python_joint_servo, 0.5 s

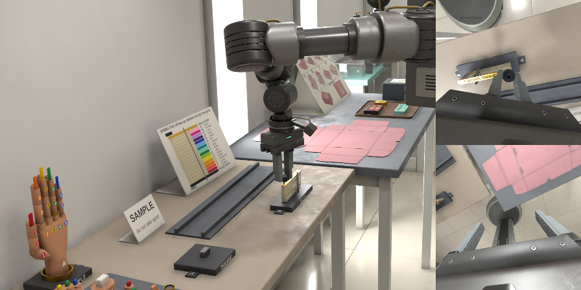R joints 139 17 -124 139 -46 20 -155, 356 -150 296, 0 0 -100, 0 -100 0, 110. L joints 94 50 -115 127 -71 -11 152, 394 320 89, -1 0 -100, 23 97 0, 24. Torso joints 765. Camera -531 1737 665, 60 -75 -28, -79 -61 -6
right.servo_j([2.430, 0.305, -2.157, 2.418, -0.795, 0.357, -2.704])
right.gripper.move(0.110)
left.servo_j([1.637, 0.866, -2.005, 2.214, -1.235, -0.186, 2.646])
left.gripper.move(0.024)
torso.move(0.765)

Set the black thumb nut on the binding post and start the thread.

right.servo_j([2.430, 0.305, -2.157, 2.419, -0.795, 0.356, -2.704])
left.servo_j([1.618, 0.866, -1.994, 2.202, -1.237, -0.197, 2.850])
left.gripper.move(0.000)
